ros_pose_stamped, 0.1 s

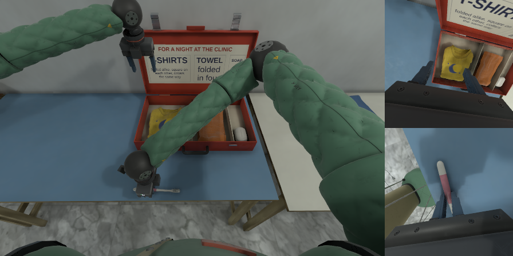R 379 164 15, 0 0 -100, 100 -3 0, 13. L 773 203 309, 14 0 -99, 0 -100 0, 72. Base. Head 0 50. Camera 141 5 687, 64 0 -77, 0 -100 0
right_pose: {position: {x: 0.3789, y: 0.1644, z: 0.0154}, orientation: {x: -0.718, y: -0.696, z: 0.000, w: 0.001}}
right_gripper: {position: 0.0133}
left_pose: {position: {x: 0.7726, y: 0.2026, z: 0.3094}, orientation: {x: 0.998, y: 0.000, z: 0.070, w: 0.001}}
left_gripper: {position: 0.0722}
base: {forward: 0.0000, left: 0.0000, turn_left: 0.000}
head: {pan: -0.001, tilt: 0.871}

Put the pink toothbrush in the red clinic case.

right_pose: {position: {x: 0.3790, y: 0.1642, z: 0.0196}, orientation: {x: -0.718, y: -0.696, z: -0.001, w: 0.001}}
right_gripper: {position: 0.0096}
base: {forward: 0.0000, left: -0.0001, turn_left: 0.000}
